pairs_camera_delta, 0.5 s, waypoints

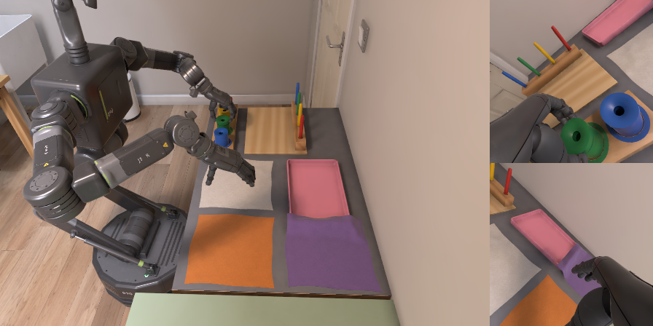R -43 47 967, 4 74 67, 99 -10 6, 96, tips 15 -12 123, 21 106 124, 4 106 125, -13 107 122, -28 104 102. L -90 -183 1412, 3 75 66, -100 -1 5, 47, tips 15 -14 124, 24 -77 125, 6 -76 125, -10 -42 56, -22 -42 51. Base. Camera 891, -4 -74 -67

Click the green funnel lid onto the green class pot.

R: position x=+0 y=-1 z=+0 thumb thumb_x=+0 thumb_y=+0 thumb_z=+0 index index_x=+0 index_y=+0 index_z=+0 middle middle_x=+0 middle_y=+0 middle_z=+0 ring ring_x=+0 ring_y=+0 ring_z=+0 little little_x=+0 little_y=+0 little_z=+0 | L: position x=+0 y=+1 z=+1 rotation rx=+0.5 ry=+0.3 rz=-0.4 grip=-15 thumb thumb_x=+2 thumb_y=-33 thumb_z=-9 index index_x=-2 index_y=+19 index_z=-4 middle middle_x=+0 middle_y=+17 middle_z=-6 ring ring_x=+0 ring_y=+0 ring_z=+0 little little_x=+1 little_y=+1 little_z=+0 | base forward=+0 left=+0 turn_left=+0.0
